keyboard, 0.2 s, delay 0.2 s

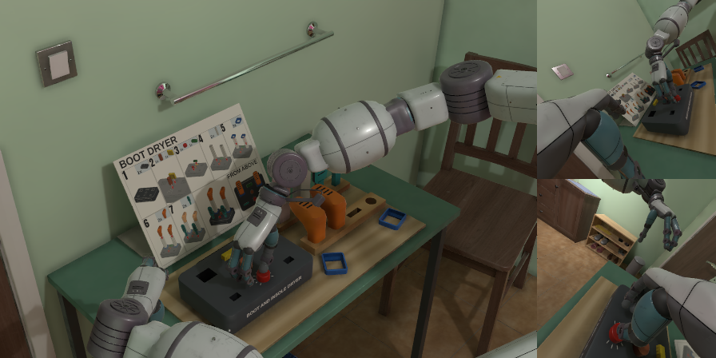R -30 1070 1153, -2 100 -3, -70 -4 -71, 32, tips 21 32 153, 30 84 155, 6 85 154. L -219 974 944, 0 91 42, 0 42 -91, 119, tips 22 14 152, 30 -130 154, 6 -130 154. Base. Camera 1183, 0 58 82, 100 0 0

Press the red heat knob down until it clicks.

R> r4 thumb 1 0 0
